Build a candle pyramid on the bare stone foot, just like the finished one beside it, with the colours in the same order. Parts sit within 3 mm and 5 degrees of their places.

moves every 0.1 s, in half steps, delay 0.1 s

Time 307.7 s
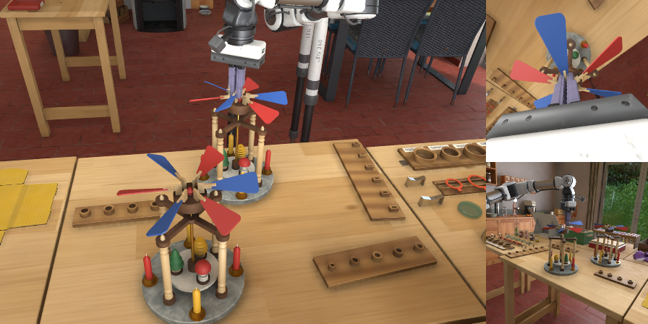C536 R498608461499600496405500531003e574563513

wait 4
R500502500
R500506500
R500506500501500497500
hold
hold
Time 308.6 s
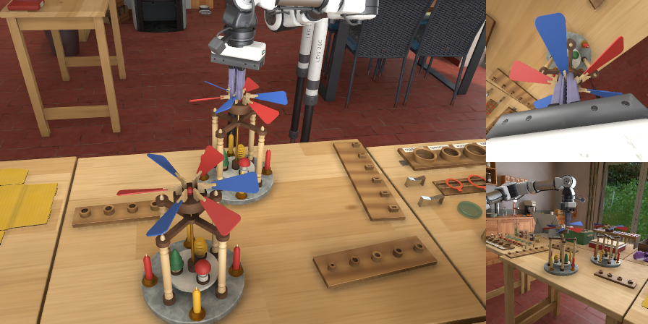C536 R498609461500600497405501531003e573563513

R500500500
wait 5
R500504500
R500508500
R500510500
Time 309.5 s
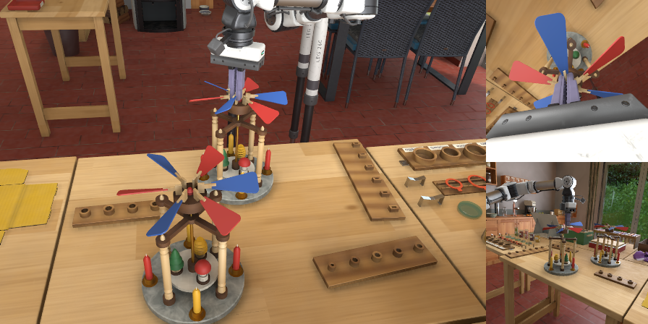C536 R498610461500600497405501531003e573563513

R500510500
R500510500
R499512498
R501510497
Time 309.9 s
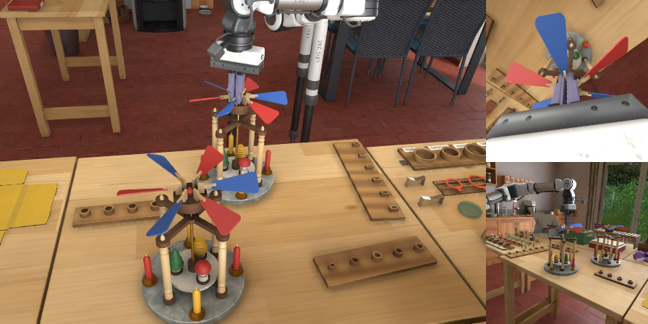C536 R498612461500600497405501531003e574564512

R500504500
hold
hold
hold
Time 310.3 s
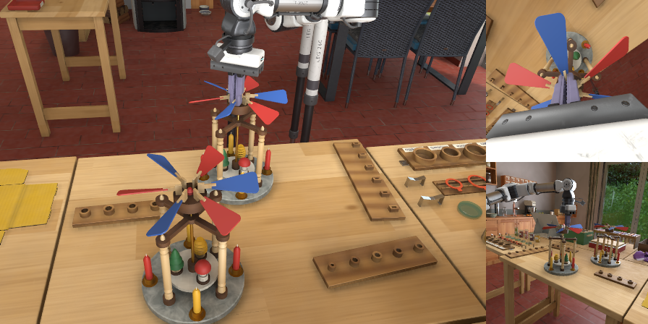C536 R498613461500600497405501531003e574565512

hold
R500500500500500500510
R500500500500500500509
hold
